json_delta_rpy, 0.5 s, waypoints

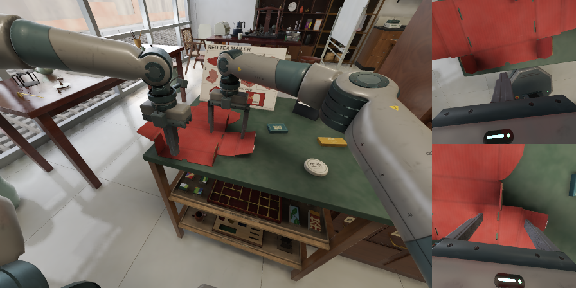R 673 94 33, -5 0 -100, -10 -100 1, 120. L 491 237 65, 0 0 -100, -10 -100 0, 0. Base. Head 13 41. Camera 138 20 432, 74 16 -65, 22 -98 0

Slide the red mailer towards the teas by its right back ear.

{"right": {"position": {"x": 39.8, "y": 10.0, "z": 6.0}, "rotation": {"roll": 0.0, "pitch": -3.0, "yaw": 3.0}, "grip": 0.64}, "left": {"position": {"x": -5.1, "y": 0.4, "z": 2.1}, "rotation": {"roll": 0.2, "pitch": 0.1, "yaw": 0.0}}, "base": {"forward": -0.1, "left": -0.1, "turn_left": 0.0}, "head": {"pan": 0.1, "tilt": 0.1}}
